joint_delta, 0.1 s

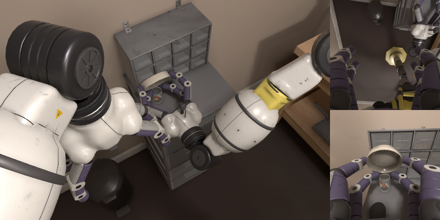R joints 111 -13 -134 95 -156 90 48, 865 114 114, 100 -1 0, -1 -100 -1, 110, tips 29 -69 234, 29 66 235, -29 33 234, -29 -33 234. L joints -35 134 63 102 -52 98 -35, 572 360 353, 0 0 -100, 8 -100 0, 199, tips 29 112 235, 29 -112 235, -29 -112 235, -29 112 235. Torso joints 566. Camera 314 339 915, 47 -21 -86, -50 -87 -6

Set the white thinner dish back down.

R526550551553538474504485t500533495i500452490m500500500r500500500 L500500500500500500500481t500490500i500511500m500511500r500489500
